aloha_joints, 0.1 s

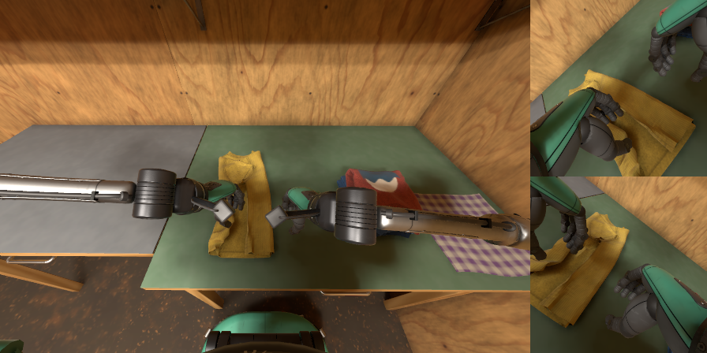R joints 67 56 -80 144 33 -80 82, 358 -61 892, -3 15 -99, 99 15 0, 39, tips 15 20 124, 21 74 125, 4 74 125, -12 74 122, -28 76 109. L joints 114 60 -123 140 45 -49 78, 375 82 891, -7 -14 -99, -92 38 1, 39, tips 15 -20 125, 21 -74 125, 4 -74 125, -13 -74 122, -28 -76 109. Torso joints 242. Base. Head 0 40. Camera 140 0 1292, 68 0 -74, 0 -100 0
[1.985, 1.044, -2.155, 2.449, 0.788, -0.860, 1.368, 0.41, 0.015, -0.020, 0.125, 0.021, -0.074, 0.125, 0.004, -0.074, 0.125, -0.013, -0.074, 0.122, -0.028, -0.076, 0.109, 1.163, 0.970, -1.389, 2.516, 0.576, -1.388, 1.438, 0.41, 0.015, 0.020, 0.124, 0.021, 0.074, 0.125, 0.004, 0.074, 0.125, -0.012, 0.074, 0.122, -0.028, 0.076, 0.109, 0.242, 0.000, 0.000, 0.000, 0.001, 0.701]

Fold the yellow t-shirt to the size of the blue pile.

[1.988, 1.064, -2.161, 2.461, 0.782, -0.857, 1.361, 0.41, 0.015, -0.020, 0.125, 0.021, -0.073, 0.125, 0.004, -0.074, 0.125, -0.012, -0.074, 0.122, -0.028, -0.076, 0.109, 1.165, 0.955, -1.392, 2.521, 0.570, -1.408, 1.446, 0.41, 0.015, 0.020, 0.124, 0.021, 0.074, 0.125, 0.004, 0.074, 0.125, -0.012, 0.074, 0.122, -0.028, 0.076, 0.109, 0.242, -0.007, 0.005, 0.035, 0.001, 0.702]
